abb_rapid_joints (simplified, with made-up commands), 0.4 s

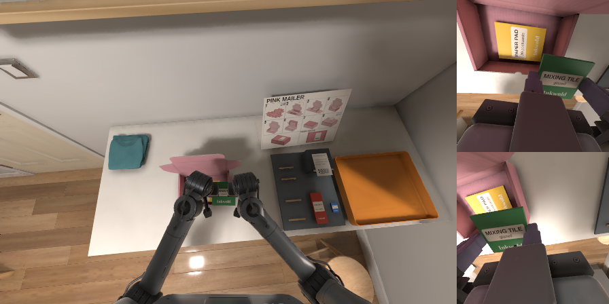R joints -4 6 -42 107 30 -99 12, 326 -39 153, -1 6 -100, 0 -100 -6, 0. L joints -12 1 -25 111 -1 -99 25, 325 79 155, -1 -7 -100, 0 -100 7, 0. Torso joints 665. Base. Head 0 69. Camera 216 0 932, 36 0 -93, 0 -100 0
T_ROB_R: MoveAbsJ [-3.6,5.7,-41.7,106.9,30.3,-99.4,12.1], v10, fine, tool0;
T_ROB_R: g_MoveTo 0.0;
T_ROB_L: MoveAbsJ [-11.8,1.1,-24.5,111.4,-0.8,-99.2,25.0], v10, fine, tool0;
T_ROB_L: g_MoveTo 0.0;
Set_torso [665.1];
Set_base [0.0,0.0,0.0];
Set_head [0.0,68.7];

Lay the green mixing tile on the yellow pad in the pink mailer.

T_ROB_R: MoveAbsJ [-4.0,4.9,-41.1,107.1,30.1,-99.1,11.3], v300, fine, tool0;
T_ROB_L: MoveAbsJ [-11.9,0.2,-24.5,111.3,-0.8,-98.7,24.7], v300, fine, tool0;
T_ROB_L: g_MoveTo 0.3;
Set_base [-24.8,63.2,3.2];
